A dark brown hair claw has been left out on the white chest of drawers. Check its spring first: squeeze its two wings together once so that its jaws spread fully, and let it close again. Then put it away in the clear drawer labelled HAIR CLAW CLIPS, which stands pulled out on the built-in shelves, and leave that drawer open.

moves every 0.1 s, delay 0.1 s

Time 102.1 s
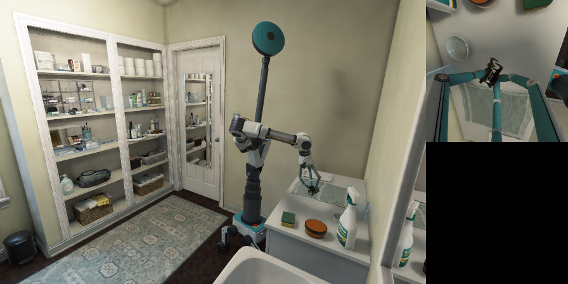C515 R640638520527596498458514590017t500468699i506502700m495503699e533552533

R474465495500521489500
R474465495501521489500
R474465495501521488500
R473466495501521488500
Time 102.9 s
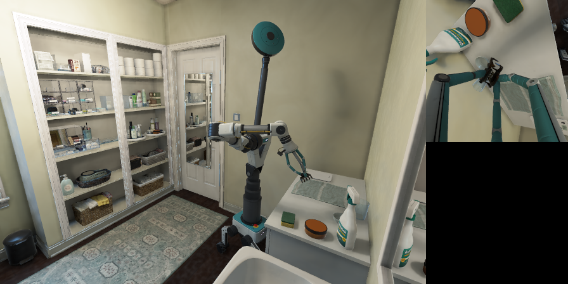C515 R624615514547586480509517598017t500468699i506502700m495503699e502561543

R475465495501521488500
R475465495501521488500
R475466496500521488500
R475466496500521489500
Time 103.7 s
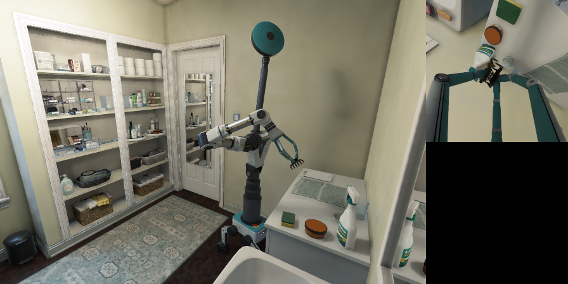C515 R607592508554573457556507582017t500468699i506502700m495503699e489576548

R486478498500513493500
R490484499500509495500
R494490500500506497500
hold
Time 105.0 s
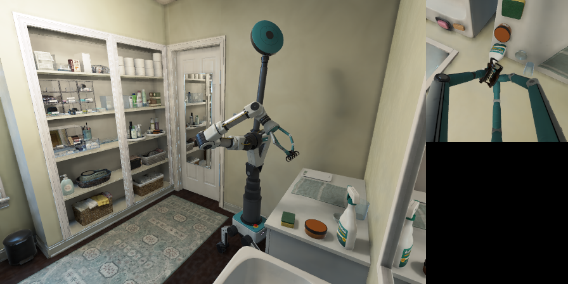C515 R601581506552567447571501571017t500468699i506502700m495503699e486574551

R501471502e494472509
R500472502e495473508
R501475502e494476506
R500474501e495475506
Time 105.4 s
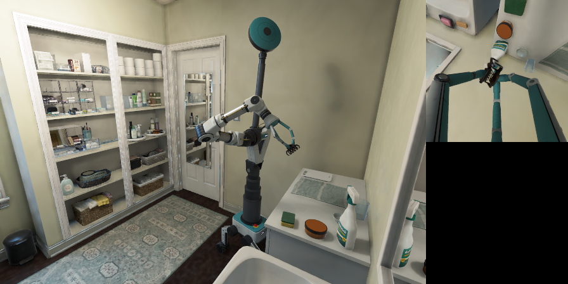C515 R601572507552567447571501571017t500468699i506502700m495503699e485563554

R501476502e495478504
R501476502e495478504
R501475502e495477504
R501474501e495476504
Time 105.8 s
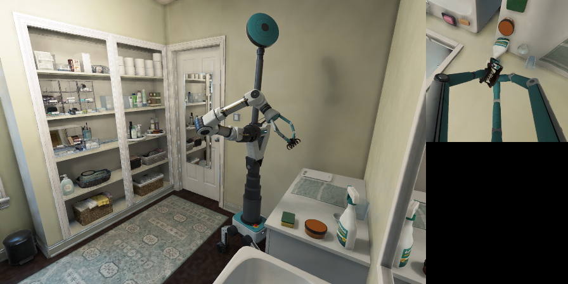C515 R601564507552567447571501571017t500468699i506502700m495503699e484553556

R501473501e496476504
R501476501e496479503
R500477501e496481502
R500475502e496478503
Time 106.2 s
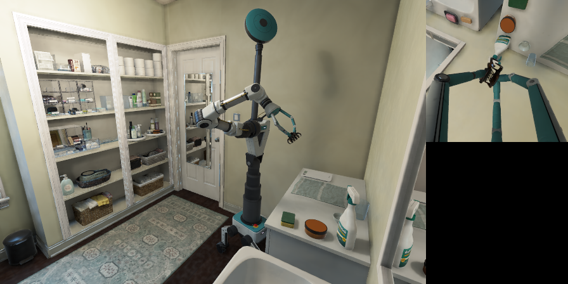C515 R601556506552567447571501571017t500468699i506502700m495503699e483542558

R500473502e496477503
R501473502e496476503
R501473502e497477502
R501474501e497478502
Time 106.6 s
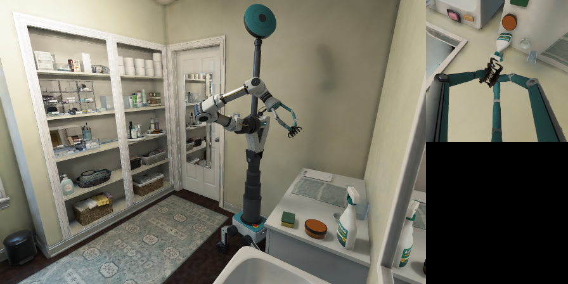C515 R601549506552567447571501571017t500468699i506502700m495503699e483532560

R501476501e497480501
R501476501e497480501
R501474502e497479501
R501474502e496479501
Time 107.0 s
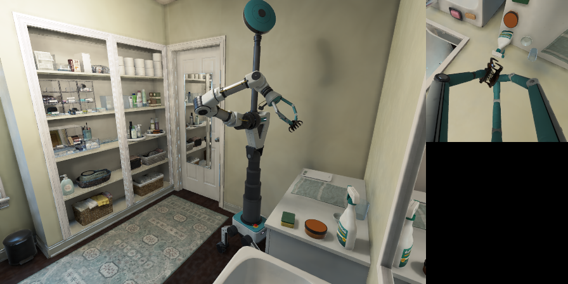C515 R601541506552567447571501571017t500468699i506502700m495503699e482523561

R501472502e497477502
R500474502e497479501
R500473502e497478501
R500472502e496477501
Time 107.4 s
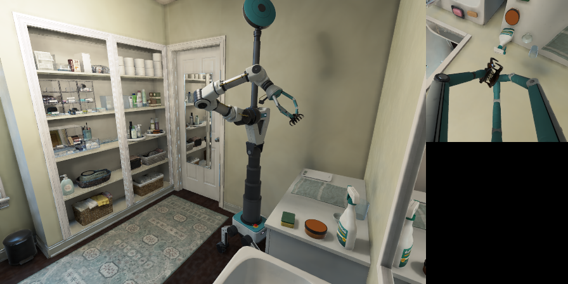C515 R601533506552567447571501571017t500468699i506502700m495503699e482513562

R501471502e497474502
R501471502e497474503
R501472502e496476503
R500477502e496479502
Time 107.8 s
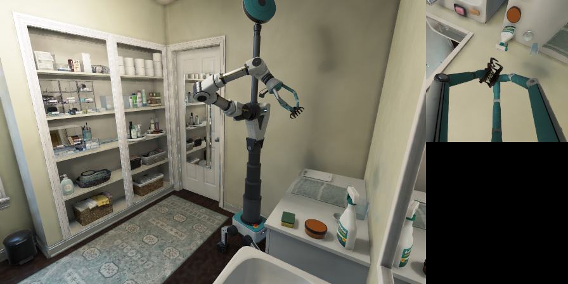C515 R601524506552567447571501571017t500468699i506502700m495503699e482502564

R500482502e495483502
R501488502e496489502
Re497497501
hold
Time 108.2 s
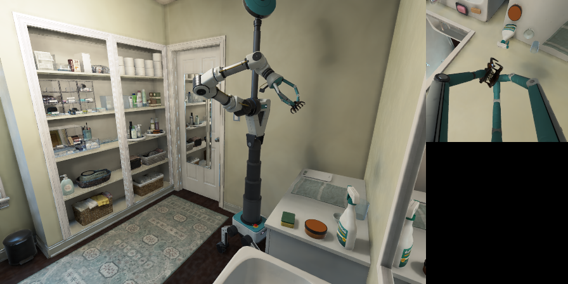C515 R601518506552567447571501571017t500468699i506502700m495503699e481494565

hold
hold
B497500501
R500498502 B489499505
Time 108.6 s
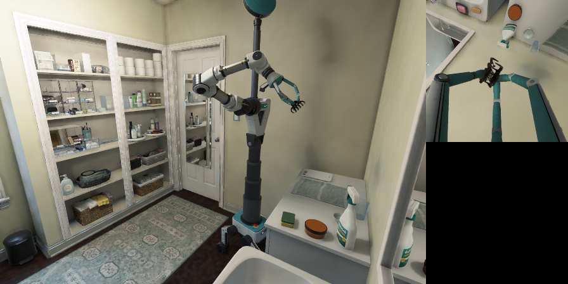C515 R601518506552567447571501571017t500468699i506502700m495503699e481493565

B476499510
B464498515
B454497520
B446497523
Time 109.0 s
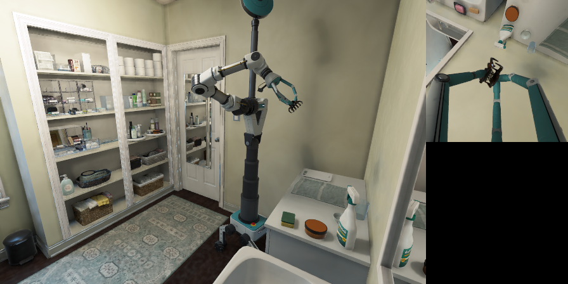C515 R600518511553567448569501572017t500468699i506502700m495503699e477493569

B440497525
B436496527
B436495527
B438496526
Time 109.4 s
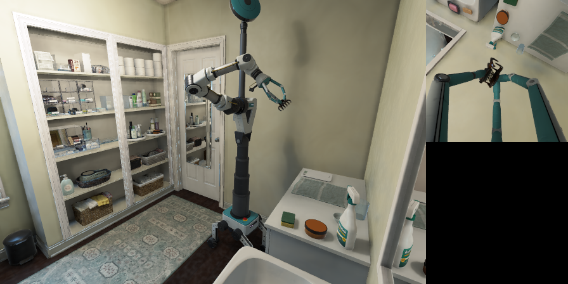C515 R592518533557567453563501578017t500468699i506502700m495503699e466493579

B443497524
B450497521
B459497517
B467498510
